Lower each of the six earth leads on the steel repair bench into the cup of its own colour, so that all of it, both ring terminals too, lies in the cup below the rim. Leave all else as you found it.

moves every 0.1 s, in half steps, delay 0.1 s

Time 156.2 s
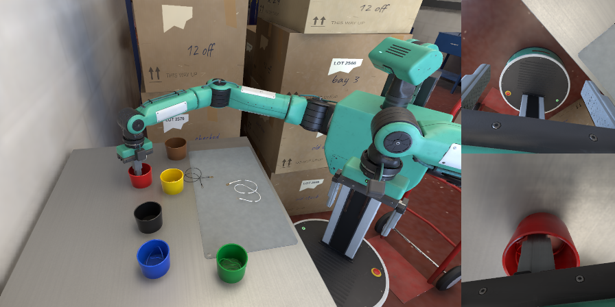C534 R423655441495600498571505570000e495596504 L573607349501600500427500568110e661561318

hold
hold
R506472500
R506444500e502478493
R507416502e503468492
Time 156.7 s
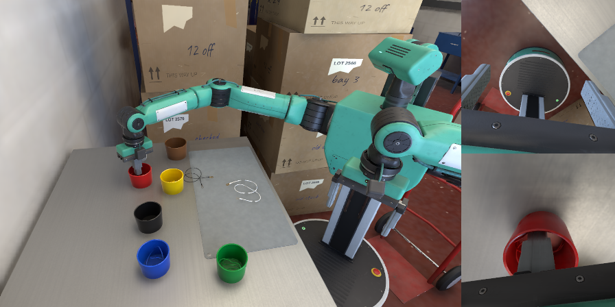C534 R423654441495600498571505570000e495596504 L573607349501600500427500568110e661561317

R510404502500500500540e504466489
R510410502500500500540e502472487
R507428502500500500540e503474485
R504458502500500500540
hold
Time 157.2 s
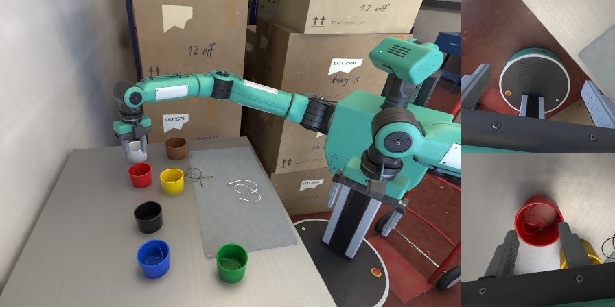C534 R424631441495600498571505570059e496588504 L573607349501600500427500568110e661561317

hold
hold
hold
hold
R523500502501490502497
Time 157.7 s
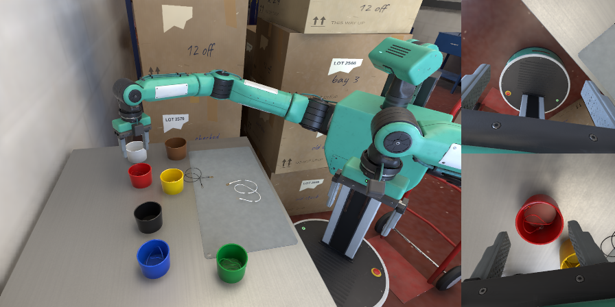C534 R424631441495600498571505570070e496587504 L573607349501600500427500568110e661561318

R545502503503478500500
R570504508502470499500
R589506508502466499500
R596508507502462499500
R597510506502462499500
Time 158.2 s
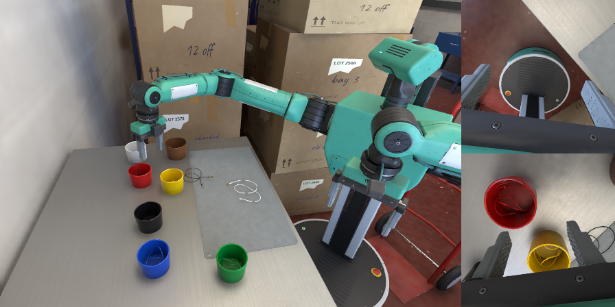C534 R437632442495600499556504583067e498589515 L573607349501600500427500568110e661561318

R596512507502462496500
R597514509502462496500
R593524507503462497500e513514536
R587538507503462497500e513512534
R573556505502462496500
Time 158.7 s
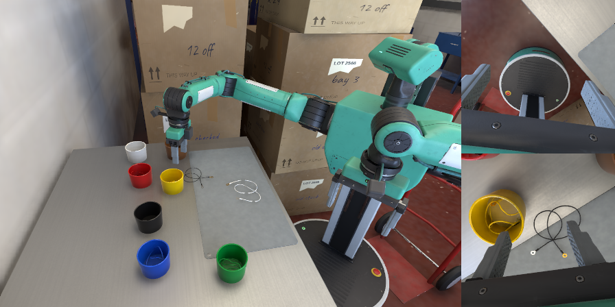C534 R464638444497600499520501598067e502595528 L573607349501600500427500568110e661561317

R556570504500462497500
R534572503502462499500
R520564501502464499500
R510548499502470499500
R506534500502476499500
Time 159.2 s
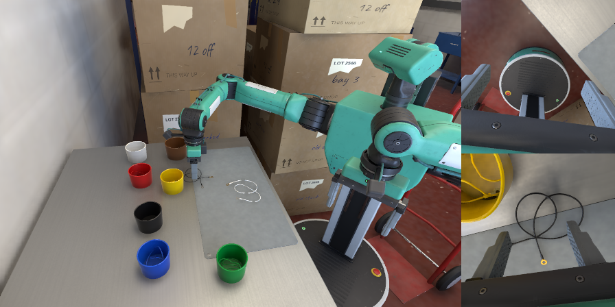C534 R474655445499600500486500599067e504600533 L573607349501600500427500568110e661561317

R503516500
hold
R502496499500500500500
R503496500
R503498500
R503502500
R503506500
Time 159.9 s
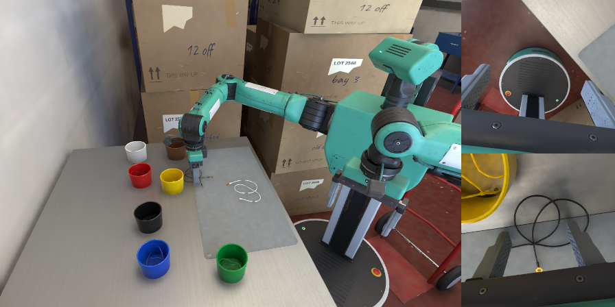C534 R474658445500600500478500598067e504601533 L573607349501600500427500568110e661561317

R501510502
R501510502
R503510500
R503498500
hold
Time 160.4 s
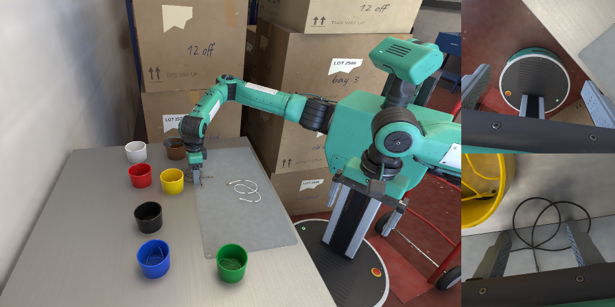C534 R474660445499600500478500598067e504601533 L573607349500600500427500568110e661561317

hold
hold
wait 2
R503498500500500500460
R503498500500500500460
R503498500500500500460
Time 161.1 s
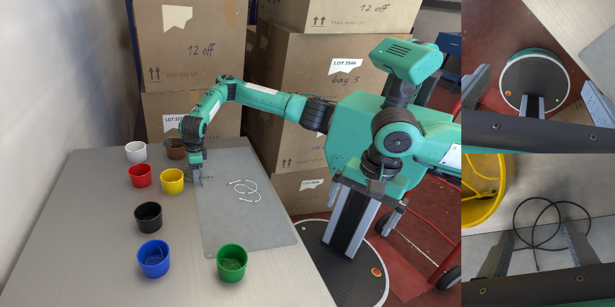C534 R474660445500600500478500598050e504601533 L573607349501600500427500568110e661561317

R503498500500500500490
R503498500500500500490
R501498502500500500490
R503498500500500500490
R503498500500500500491
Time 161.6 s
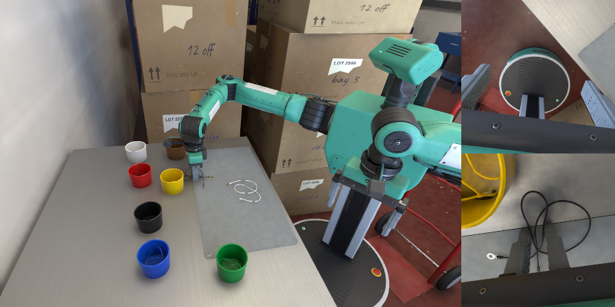C534 R474660445500600500478500598019e504601533 L573607349501600500427500568110e661561317

R503498500500500500490
R503498500500500500495
hold
hold
hold
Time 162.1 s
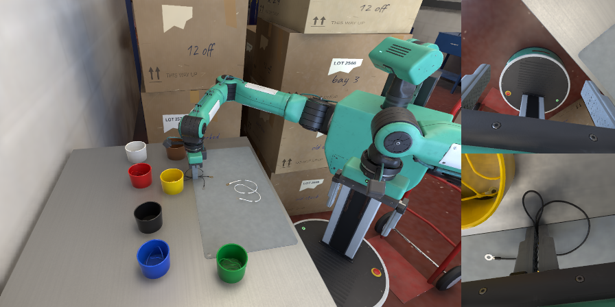C534 R474660445500600500478500598003e504601533 L573607349501600500427500568110e661561317

hold
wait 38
R503474500
R503446500500498503500
R503414500
R502392499500498503500
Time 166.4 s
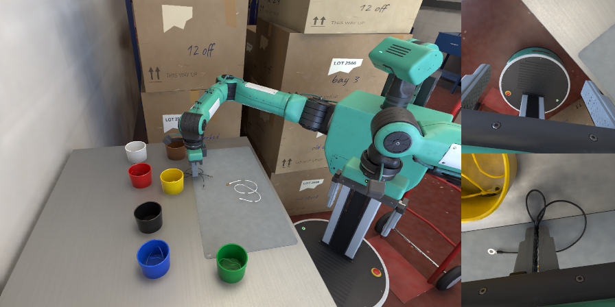C534 R474655445500600500478500598004e504601533 L573607349501600500427500568110e661561317

R497384490498498501500
R490388477498498501500e488458465
R478402456500498503500
R464418436500496503500
R452446417
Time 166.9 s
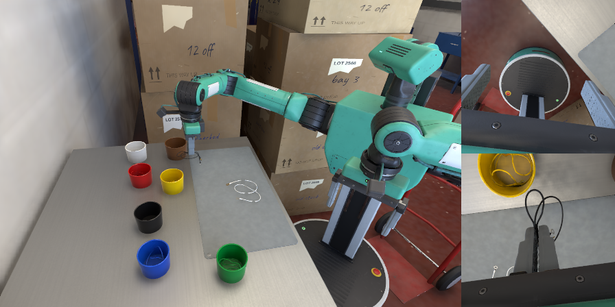C534 R471628440498600499476501597004e502592527 L573607349501600500427500568110e661561317

R446468407500498503500
R445486402500498503500e481468392
R444494401498498504500e487474390
R444498401498498504500e492480383
R443500404498496504500e496488379
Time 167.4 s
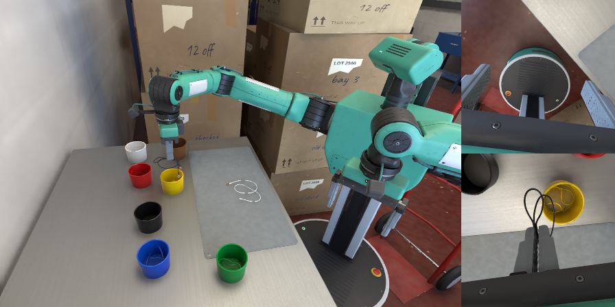C534 R456620416497600498474501597004e497583500 L573607349501600500427500568110e661561317

R446498407e503494378
R450498414498498504500e510498380
R457500426498498504500
R465500441498498504500
R475500456498498504500
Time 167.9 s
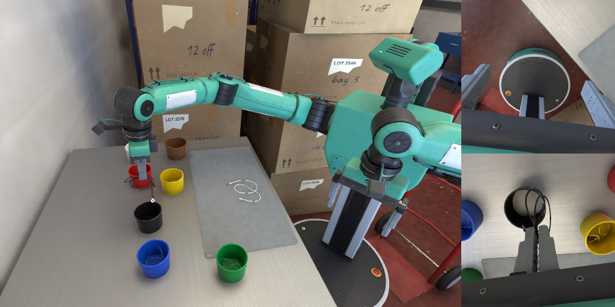C534 R442620393495600497472501596004e498580470 L573607349501600500427500568110e661561318

R482498470498498504500
R493498485
R499498496
hold
hold
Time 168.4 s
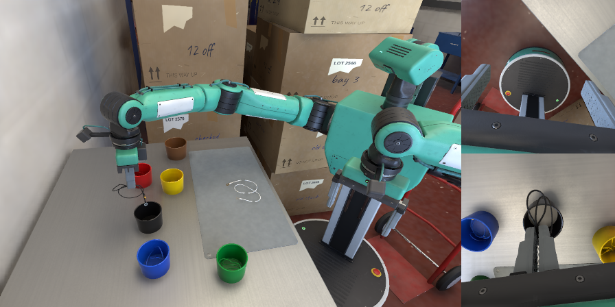C534 R438620385494600496470502595004e501581458 L573607349501600500427500568110e661561318

hold
hold
R503498503
hold
R503498503
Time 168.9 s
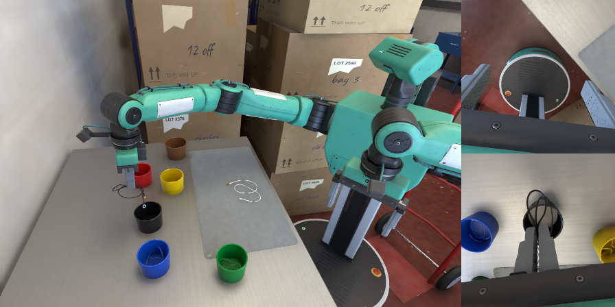C534 R437620385494600496470502595004e500582458 L573607349501600500427500568110e661561318

hold
hold
hold
hold
hold
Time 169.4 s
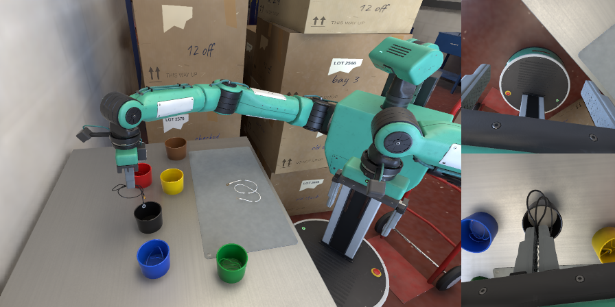C534 R437620385494600496470502595004e500582458 L573607349501600500427500568110e661561318

R510510502
R513524502499498498500
R510540502
R505550503
R508552503e492520509
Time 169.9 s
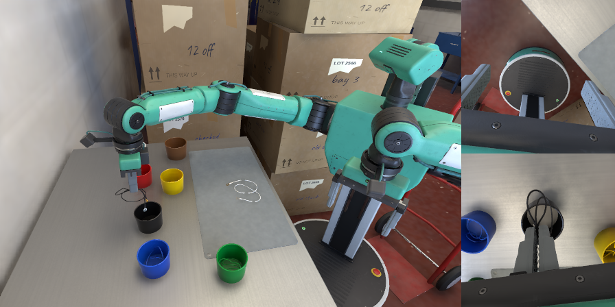C534 R439625386494600496469502595004e499584461 L573607349501600500427500568110e661561318

R514546504500498500500
R521536506501486502500
R524528506501466502500
R519518507504436502500
R515514505505410503500e497510505
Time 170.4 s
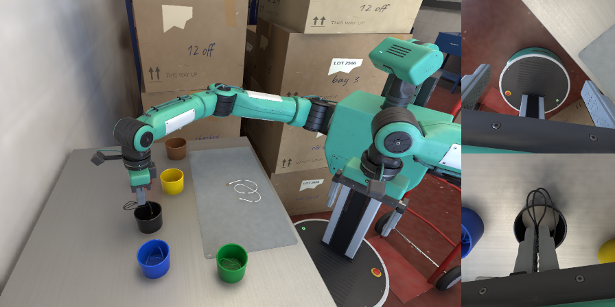C534 R442637387494600496459501591004e496588467 L573607349501600500427500568110e661561318

R515512503507400505500e497508503
R514512504507398505500e497510503
R511512504507396505500e497512500
R507514502505396503500e498512494
R503514500507396505500e499512493
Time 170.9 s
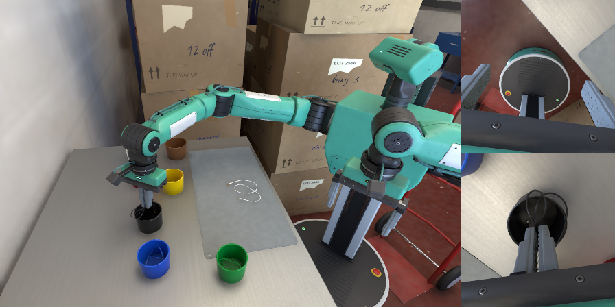C534 R445641388494600496403495525004e495591471 L573607349501600500427500568110e661561318

R503516500507396505500e499514493
R503518500507396505500e499514493
R504520502507398505500e499516496
R501522502507396505500e499516493
R503526500507398505500e499516493
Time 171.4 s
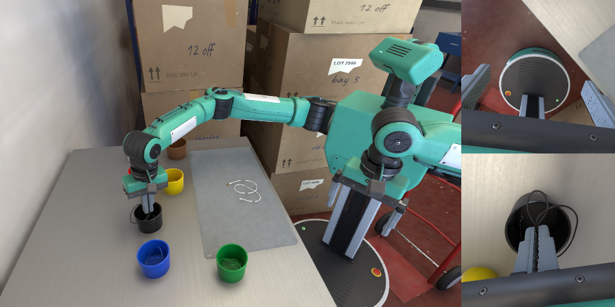C534 R445647388494600496424493436003e495594471 L573607349501600500427500568110e661561318

R503532500507404505500e498520491
R503538500505416503500e499520493
R503532500503444503500e498522494
R503524500501472502511e499516493
R503512500500490500500
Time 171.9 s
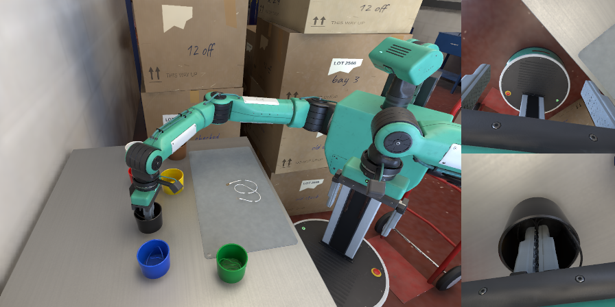C534 R445656388494600497491496400003e494598471 L573607349501600500427500568110e661561318

R503502500
hold
hold
hold
hold
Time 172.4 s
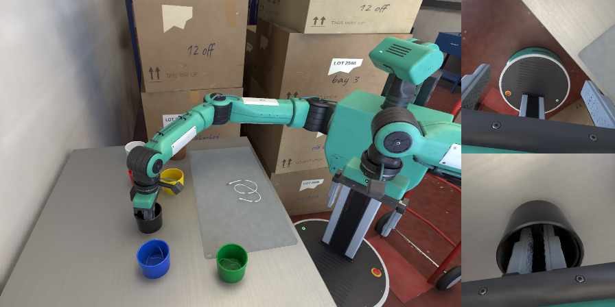C534 R445658388494600496496496400014e494599471 L573607349501600500427500568110e661561318

hold
R503496500
hold
hold
hold
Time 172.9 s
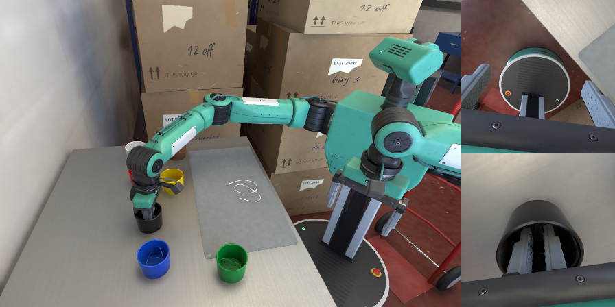C534 R445657388494600496495496400014e494599471 L573607349501600500427500568110e661561318

R506472500
R507444502
R508416503
R508404506500500500540
R508408503500500500540e509460489
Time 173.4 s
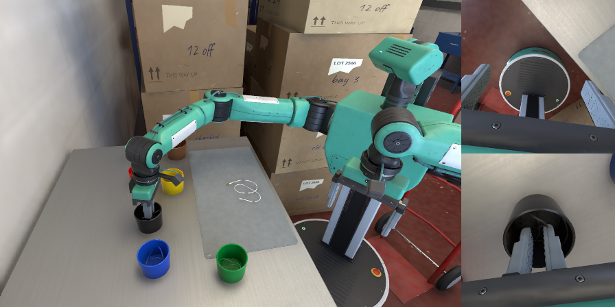C534 R446648388494600496495496400014e494595472 L573607349501600500427500568110e661561318

R507428502500500500540
R506458500501500502528
hold
hold
hold
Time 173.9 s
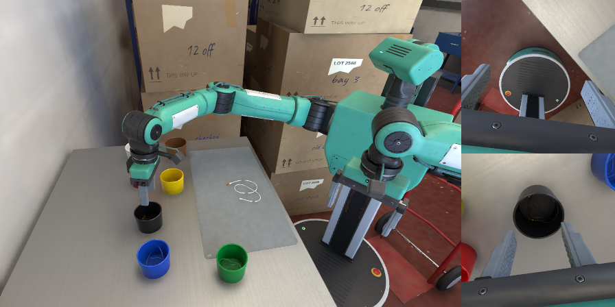C534 R447633388494600496496496400054e496588471 L573607349501600500427500568110e661561318

hold
hold
hold
hold
hold
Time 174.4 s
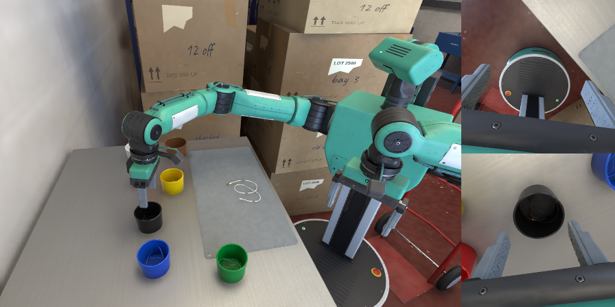C534 R447633388494600496495496400070e496588471 L573607349501600500427500568110e661561318

hold
hold
hold
hold
hold
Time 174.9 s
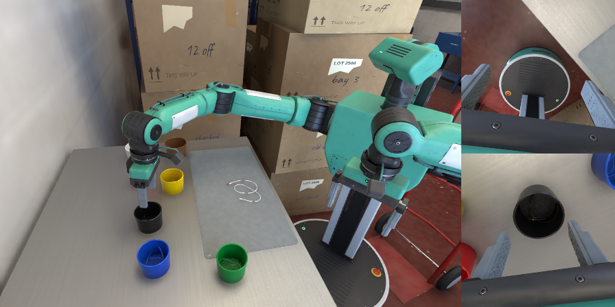C534 R447633388494600496495496400070e496588471 L573607349501600500427500568110e661561318

hold
hold
R522498513500504500482
R543500526500508500500
R568500539499512498500
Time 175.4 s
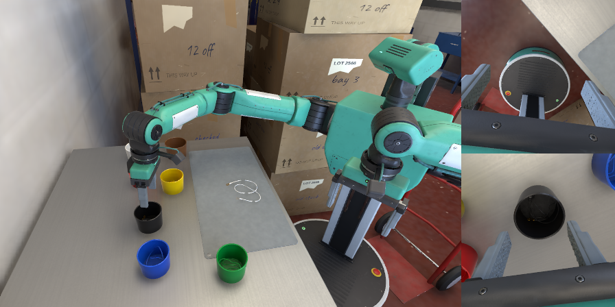C534 R448633389494600497494496400057e495588473 L573607349501600500427500568110e661561318

R586500548500516497500e496500572
R595502552500516497500e499496572
R598502553500516497500
R597504554502516496500
R597504554502516496500
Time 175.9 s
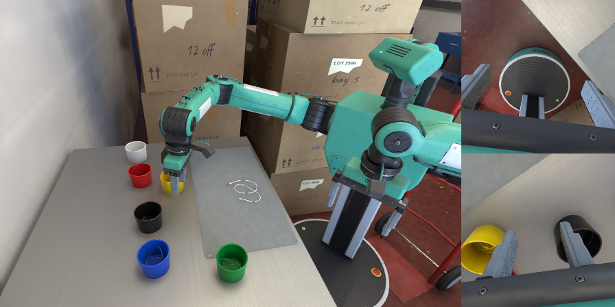C534 R466634400494600497483496402052e495589493 L573607349501600500427500568110e661561318

R597502554502516496500
R597502554500516497500e509502553
R598502553500516497500
R598502553502516496500
R597504554502516496500
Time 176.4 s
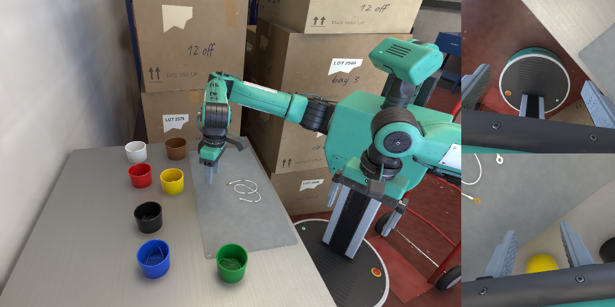C534 R494635415496600497467496406052e497590509 L573607349501600500427500568110e661561318

R595506552502516496500
R595512552503516497500e509504535
R591524551502516499500e509506532
R580546544500516497500e508514525
R565568536502516496500e503522519
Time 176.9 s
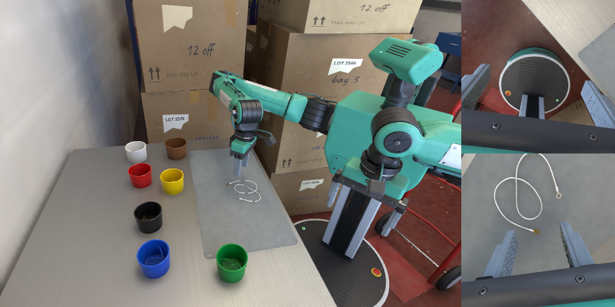C534 R518638429497600499453498412052e499593520 L573607349501600500427500568110e660561318

R544574523502516496500e501522507
R523568512500516497500
R511554504500514497500
R506538500500510497500
R503520500
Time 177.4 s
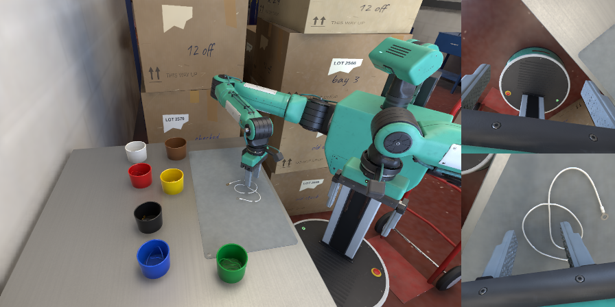C534 R528656435500600500441500419052e500598523 L573607349501600500427500568110e660561318

R503506500500502500500
hold
hold
hold
R503502500
R504506499500502503500
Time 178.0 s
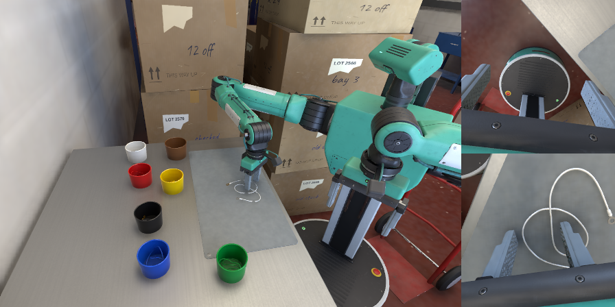C534 R528658435500600500439500421052e500599523 L573607349501600500427500568110e660561318

R504508499
R504510499
R503510500
R503498500
hold
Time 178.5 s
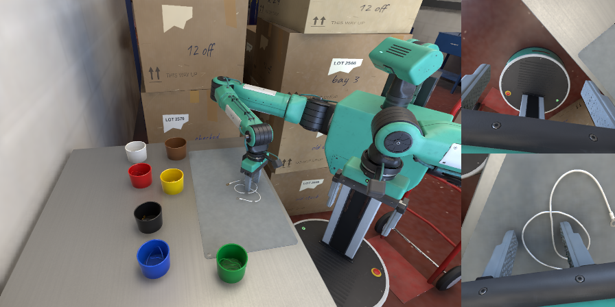C534 R528660434499600500439500421052e499599522 L573607349500600500427500568110e660561318

hold
hold
hold
hold
R503498500500500500460
R503498500500500500460
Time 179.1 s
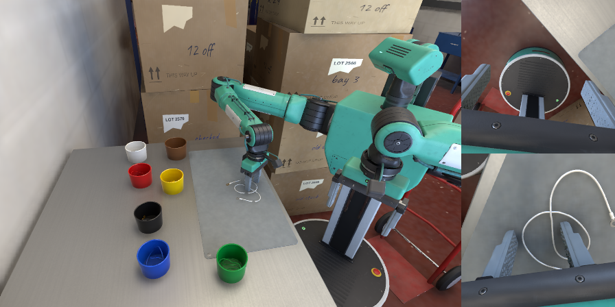C534 R528660434499600500439499421052e499600522 L573607349501600500427500568110e660561318

R503498500500500500460
R503498500500500500490
R503498500500500500495
R501498502500500500495
R501498502500500500485
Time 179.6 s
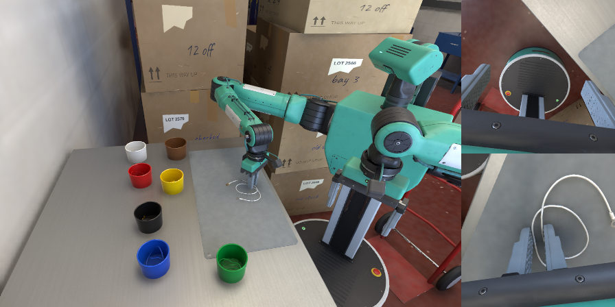C534 R528660434500600500439500421004e499600522 L573607349501600500427500568110e660561318

hold
hold
hold
R503474500
R503448500
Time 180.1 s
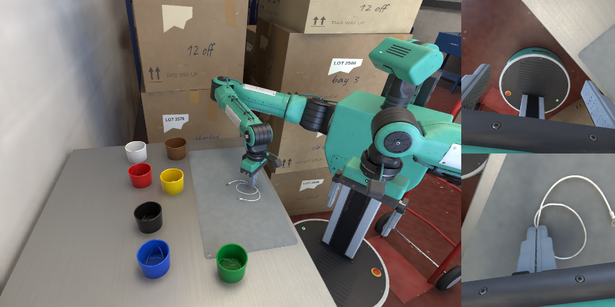C534 R528660435500600500439500421000e499600522 L573607349501600500427500568110e660561318

R503418500500502503500
R503398500
R503388500500502503500e503460492
R498386501e505456490
R491386505
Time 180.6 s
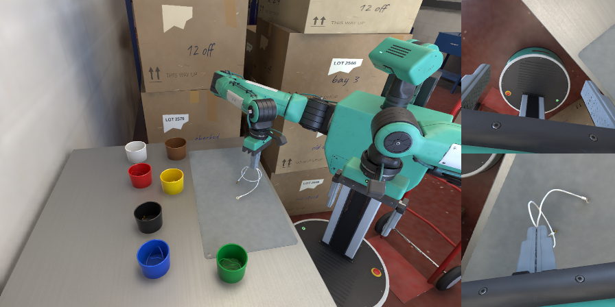C534 R528636434498600499437498422000e500593522 L573607349501600500427500568110e661561318

R479390510501502502500
R463400516
R446408520500502503500
R428424527
R415442533e510500523
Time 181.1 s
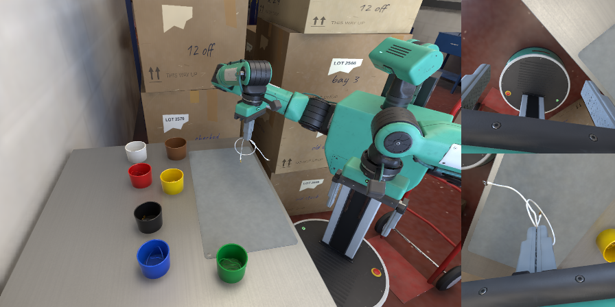C534 R518609438496600499437497423000e502586523 L573607349501600500427500568110e660561318

R405462537501502502500
R399478536501502504500
R397490536e508508522
R397496536500502503500e509504519
R398498538e507506518
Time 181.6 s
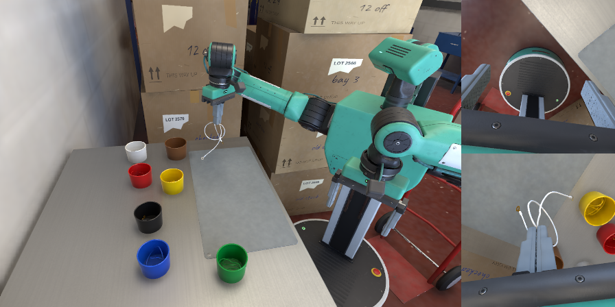C534 R491602447496600499436497423000e504588529 L573607349501600500427500568110e661561318

R396500539501502504500e503506510
R395500538e500500500
R395500538501502504500
R395498538500502506500
R395498538
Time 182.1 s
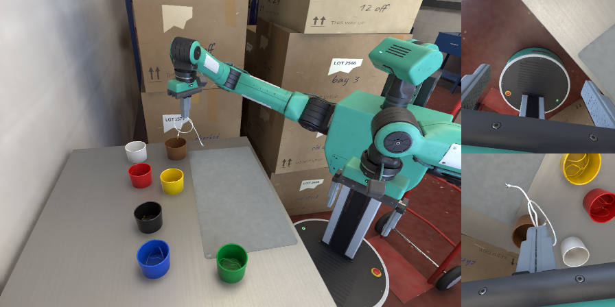C534 R463602458494600499435496424000e505589532 L573607349501600500427500568110e661561317

R397498536
R397500536501502504500
R397500536e488482465
R397498536500502506500e488474458
R401498535500502506500
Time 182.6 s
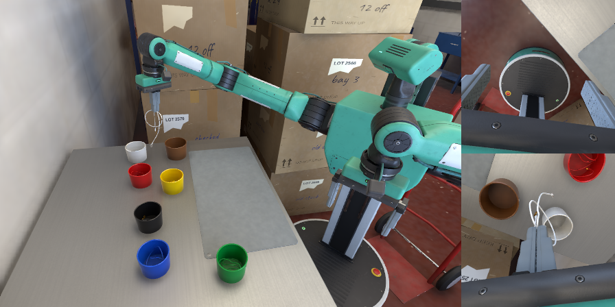C534 R435602468493600499434495425000e503587525 L573607349501600500427500568110e661561317

R410498533
R423498527501502504500
R436498521
R452498518501502504500
R468498512
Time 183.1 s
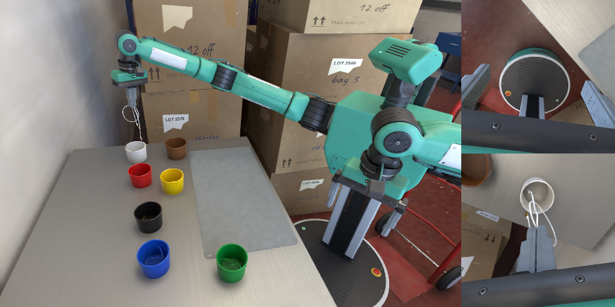C534 R414602475492600499433493426000e499581512 L573607349501600500427500568110e661561317

R482498507
R496498501501500504500
hold
R504498502
hold
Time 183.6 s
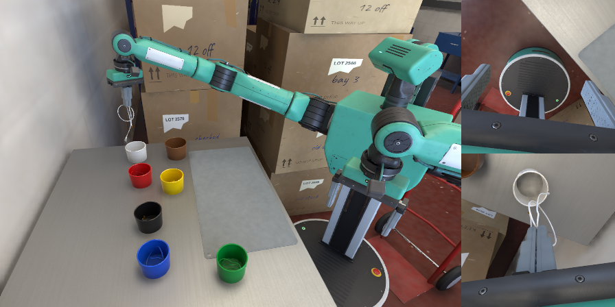C534 R411602476489599499433492426000e499580507 L573607349501600500427500568110e661561317

hold
hold
hold
hold
hold
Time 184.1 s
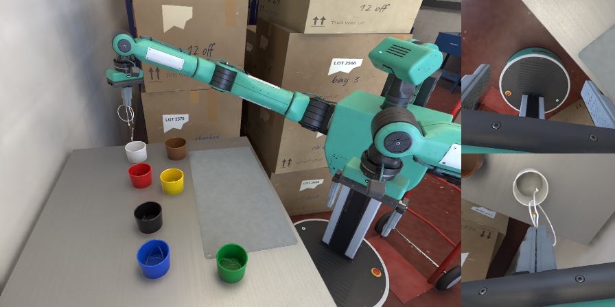C534 R411602476489599499433492426000e499580507 L573607349501600500427500568110e661561317

hold
hold
hold
hold
hold
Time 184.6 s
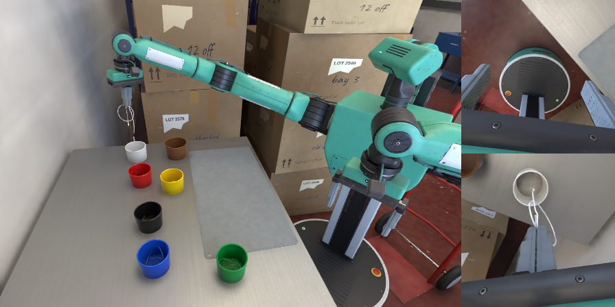C534 R411602476489599499433492426000e499580507 L573607349501600500427500568110e661561317

hold
hold
hold
hold
hold
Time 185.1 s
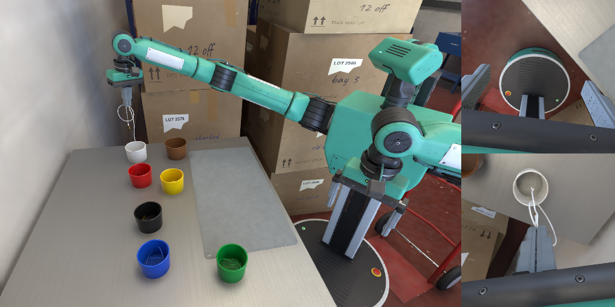C534 R411602476489599499433492426000e499580507 L573607349501600500427500568110e661561317

hold
hold
hold
hold
hold
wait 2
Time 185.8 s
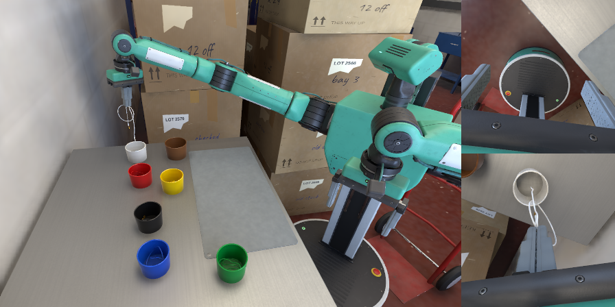C534 R411602476489599499433492426000e499580507 L573607349501600500427500568110e661561317

hold
hold
hold
hold
hold
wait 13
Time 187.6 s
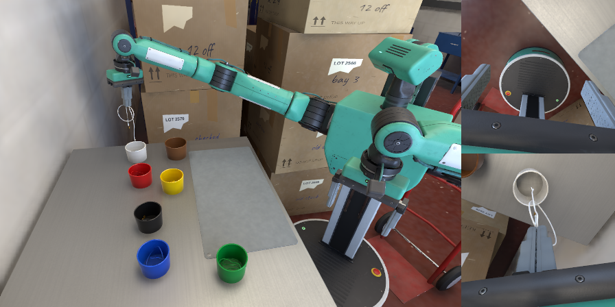C534 R411602476489599499433492426000e499580507 L573607349501600500427500568110e661561317

hold
hold
hold
hold
hold
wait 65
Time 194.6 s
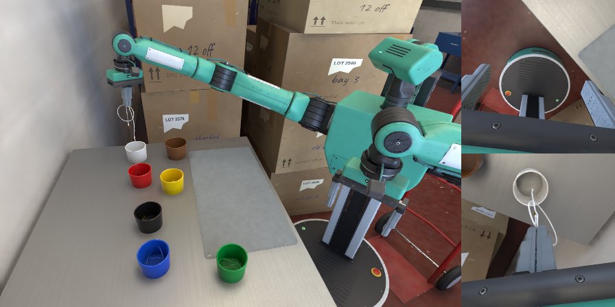C534 R411602476489599499433492426000e499580507 L573607349501600500427500568110e661561317

hold
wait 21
R503500500
R503512500
R504528502
R507542499
